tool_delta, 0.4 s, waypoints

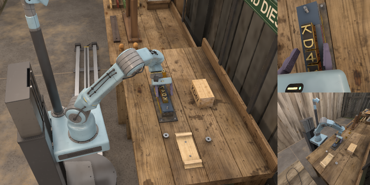R 108 1025 1081, 10 74 -66, -99 0 -15, 68. Base. Camera 1084, 0 68 73, 100 0 0

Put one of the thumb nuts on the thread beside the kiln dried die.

R542510509505499494500 B500500500
